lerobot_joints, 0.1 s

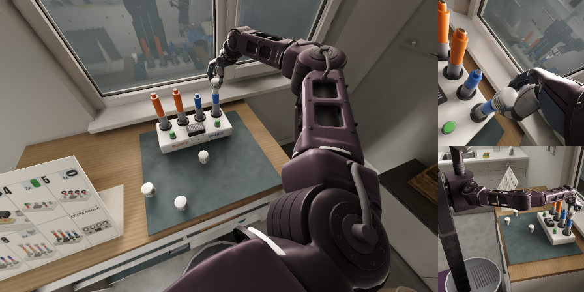R joints 106 58 -111 62 104 -49 -2, 627 -413 242, 1 3 -100, 100 7 1, 32, tips 13 15 104, 19 61 105, 6 60 105, -9 36 47, -18 35 43. Torso joints 659. Base. Head -37 51. Camera 130 -56 593, 49 -37 -79, -60 -80 0
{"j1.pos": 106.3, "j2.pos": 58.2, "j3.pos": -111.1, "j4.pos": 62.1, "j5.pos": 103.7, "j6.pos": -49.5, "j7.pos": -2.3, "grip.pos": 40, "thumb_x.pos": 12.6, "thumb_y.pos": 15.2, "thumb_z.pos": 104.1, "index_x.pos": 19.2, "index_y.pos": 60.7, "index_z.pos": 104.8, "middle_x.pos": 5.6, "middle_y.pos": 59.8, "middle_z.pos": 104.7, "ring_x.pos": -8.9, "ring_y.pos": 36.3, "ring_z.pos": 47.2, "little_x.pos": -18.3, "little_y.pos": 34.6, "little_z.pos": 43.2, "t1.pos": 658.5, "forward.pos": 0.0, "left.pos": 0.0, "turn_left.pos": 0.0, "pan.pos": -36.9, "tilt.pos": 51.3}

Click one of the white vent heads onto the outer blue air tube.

{"j1.pos": 104.1, "j2.pos": 57.8, "j3.pos": -110.6, "j4.pos": 60.4, "j5.pos": 104.7, "j6.pos": -48.7, "j7.pos": -4.0, "grip.pos": 22, "thumb_x.pos": 16.6, "thumb_y.pos": 51.0, "thumb_z.pos": 90.4, "index_x.pos": 17.4, "index_y.pos": 41.8, "index_z.pos": 99.0, "middle_x.pos": 5.1, "middle_y.pos": 43.7, "middle_z.pos": 98.8, "ring_x.pos": -9.1, "ring_y.pos": 36.6, "ring_z.pos": 47.1, "little_x.pos": -17.7, "little_y.pos": 33.9, "little_z.pos": 43.8, "t1.pos": 658.0, "forward.pos": 0.0, "left.pos": 0.0, "turn_left.pos": 0.0, "pan.pos": -36.9, "tilt.pos": 51.3}
